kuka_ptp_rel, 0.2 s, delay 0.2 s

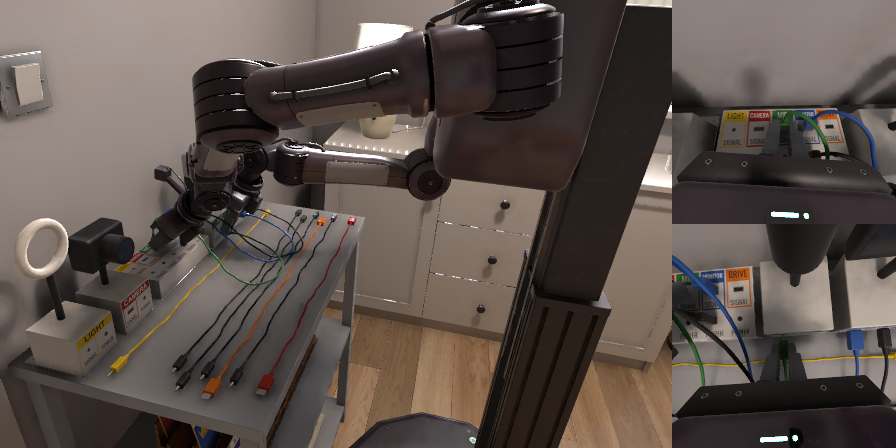R joints 12 -2 -17 85 20 -73 -3, 584 -126 50, 41 0 -91, 0 -100 0, 11. L joints 78 9 -118 65 -27 -33 133, 672 9 71, 70 -9 -71, -12 -99 0, 11. Torso joints 785. Base. Camera 125 759 567, 19 -87 -45, -97 -24 5

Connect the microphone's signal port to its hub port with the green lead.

R: PTP_REL {A1 1.02, A2 -0.35, A3 0.56, A4 -1.44, A5 -0.44, A6 0.28, A7 -0.04}
R: GRIP(0.0)
L: PTP_REL {A1 -0.82, A2 -0.68, A3 -0.15, A4 -1.65, A5 0.59, A6 0.59, A7 -0.50}
L: GRIP(0.0)
